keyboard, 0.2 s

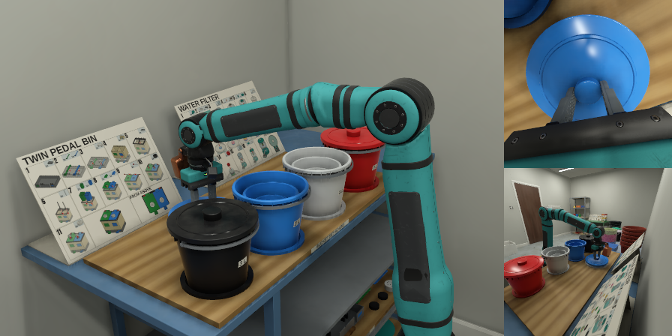R -161 656 1362, 0 100 0, -78 0 -62, 42. Camera 722, -2 37 93, 100 4 0

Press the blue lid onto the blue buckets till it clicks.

> r28 x14
